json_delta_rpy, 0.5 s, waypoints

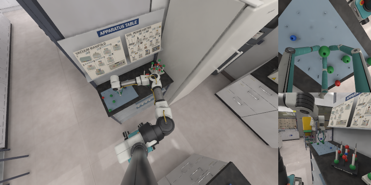R 575 -46 89, 0 0 -100, -38 92 0, 29, tips 0 -21 199, 17 10 199, -18 11 199. Base. Camera 36 -32 1109, 39 -20 -90, -45 -89 0

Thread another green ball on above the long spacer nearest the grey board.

{"arm": {"position": {"x": 28.0, "y": -121.3, "z": 50.9}, "rotation": {"roll": -0.1, "pitch": 0.2, "yaw": 0.1}, "grip": 0.08, "thumb": {"thumb_x": 0.0, "thumb_y": 7.6, "thumb_z": -2.1}, "index": {"index_x": -9.4, "index_y": -6.7, "index_z": -3.1}, "middle": {"middle_x": 9.1, "middle_y": -5.8, "middle_z": -3.0}}, "base": {"forward": 0.0, "left": 0.1, "turn_left": 0.0}}
